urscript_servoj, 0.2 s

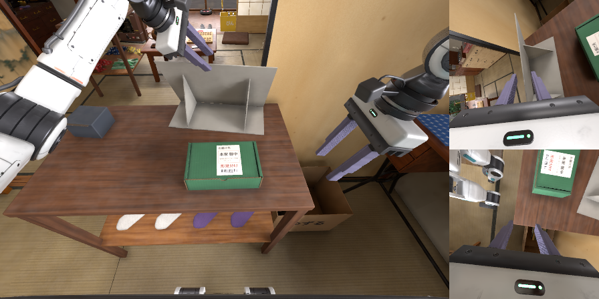R joints 77 66 -65 118 98 -94 -39, 395 -247 929, 2 21 -98, 100 3 3, 60. L joints 78 15 -44 62 65 -78 109, 704 53 1037, 48 -49 -73, -80 10 -59, 40. Torso joints 311. Base. Head 0 50. Camera 147 -1 1275, 64 0 -77, 0 -100 0
servoj([1.3391, 1.1444, -1.1352, 2.0637, 1.7026, -1.6357, -0.6887]) # right
rq_move(135) # right
servoj([1.3663, 0.2672, -0.7724, 1.0862, 1.1345, -1.3560, 1.9011]) # left
rq_move(176) # left
set_torso([0.311])
set_base([0.000, 0.000, 0.0000])
set_head([0.0002, 0.8725])

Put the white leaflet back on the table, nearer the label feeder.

servoj([1.3396, 1.1441, -1.1346, 2.0638, 1.7038, -1.6362, -0.6877]) # right
servoj([1.3960, 0.2367, -0.7807, 1.0199, 1.1329, -1.3714, 1.8954]) # left
set_base([0.000, 0.000, -0.0002])
set_head([-0.0027, 0.8715])
